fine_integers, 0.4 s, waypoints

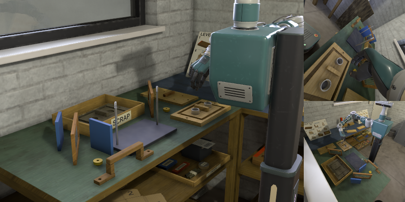R 378 -393 987, 26 1 -97, 10 99 4, 23, tips 15 28 124, 23 65 126, 6 66 126, -10 40 66, -21 39 60. Base. Camera -316 1100 1486, 50 -80 -33, -85 -53 -1
37795,-39277,98652,1554,28787,412,2259,1492,2807,12433,2346,6549,12565,632,6583,12566,-969,4009,6595,-2147,3893,5954,0,0,0

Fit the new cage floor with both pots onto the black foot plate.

35948,-40931,91926,1565,28865,376,2290,1502,2784,12436,2351,6568,12570,636,6602,12573,-1050,4007,6578,-2099,3898,5981,2,1,-1
